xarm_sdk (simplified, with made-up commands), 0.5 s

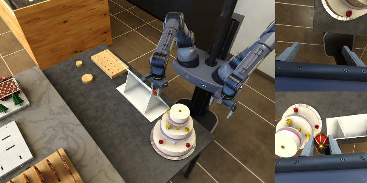R 583 -77 374, -1 0 -100, -23 -97 0, 34. L 392 242 281, 0 0 -100, -19 -98 0, 110. Base. Camera 1243 319 1235, -52 -41 -75, -63 78 0
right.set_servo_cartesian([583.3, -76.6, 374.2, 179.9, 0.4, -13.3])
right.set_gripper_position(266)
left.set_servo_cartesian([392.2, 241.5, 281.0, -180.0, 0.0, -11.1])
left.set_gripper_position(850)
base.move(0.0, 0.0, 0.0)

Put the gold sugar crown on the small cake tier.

right.set_servo_cartesian([573.7, 49.5, 381.3, 180.1, 0.3, -13.2])
right.set_gripper_position(190)
left.set_servo_cartesian([392.2, 241.7, 280.9, -180.0, 0.0, -11.1])
base.move(0.2, 0.0, 0.0)
